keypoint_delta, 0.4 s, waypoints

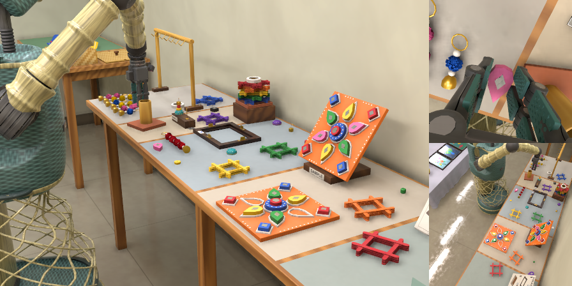R -327 609 2260, 0 100 1, 53 1 -85, 32. Base. Camera 1487, -1 34 94, 100 3 0

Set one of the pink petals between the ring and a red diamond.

R535423429510499493490499502 B500500500
